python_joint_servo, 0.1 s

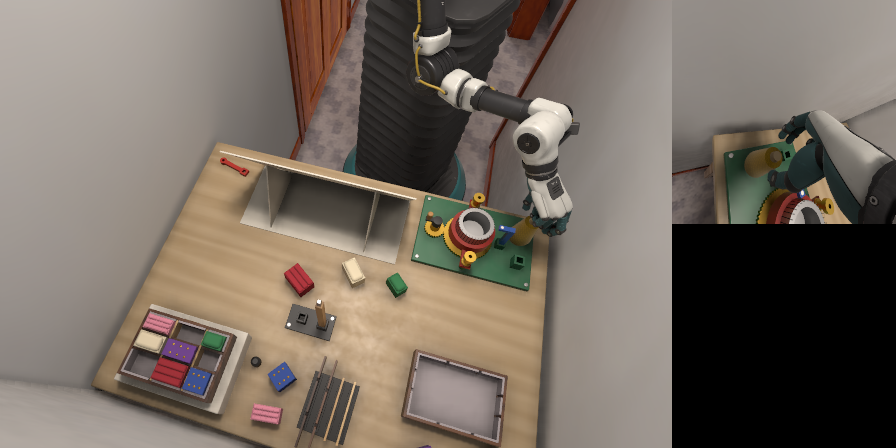R joints 15 8 93 1 -71 12, 527 -300 130, 1 0 -100, 98 -19 1, 51, tips 15 13 125, 24 80 125, 6 80 125, -10 40 66, -21 39 59. Torso joints 448. Base. Camera 499 -924 953, -32 31 -90, 70 71 -1
arm.servo_j([0.263, 0.142, 1.624, 0.012, -1.243, 0.201])
arm.gripper.move(0.051)
arm.move_thumb(0.015, 0.013, 0.125)
arm.move_index(0.024, 0.080, 0.125)
arm.move_middle(0.006, 0.080, 0.125)
arm.move_ring(-0.010, 0.040, 0.066)
arm.move_little(-0.021, 0.039, 0.059)
torso.move(0.448)
base.move(0.000, 0.000, 0.000)

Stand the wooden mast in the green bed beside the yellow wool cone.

arm.servo_j([0.268, 0.144, 1.635, 0.014, -1.261, 0.200])
arm.move_thumb(0.015, 0.014, 0.125)
arm.move_index(0.024, 0.079, 0.125)
arm.move_little(-0.021, 0.040, 0.059)
